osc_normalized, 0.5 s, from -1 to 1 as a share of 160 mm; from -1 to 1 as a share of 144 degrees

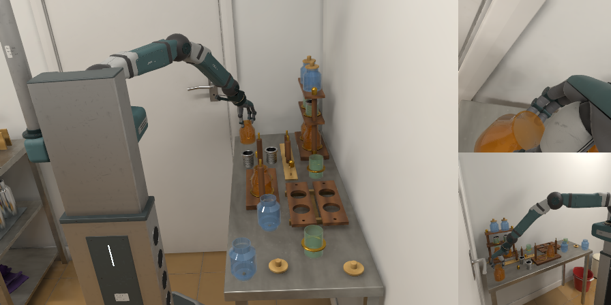R 664 -408 102, 0 0 -100, 82 -58 0, 45, tips 15 16 124, 24 76 125, 6 75 125. Base. Camera -1188 -505 847, 90 9 -43, 6 -99 -9

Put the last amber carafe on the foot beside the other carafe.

[-0.647, 0.064, 0.313, -0.001, -0.002, -0.035, 0.39, 0.000, 0.000, 0.000, 0.000, 0.000, 0.000, 0.000, 0.000, 0.000, 0.000, 0.000, 0.000]
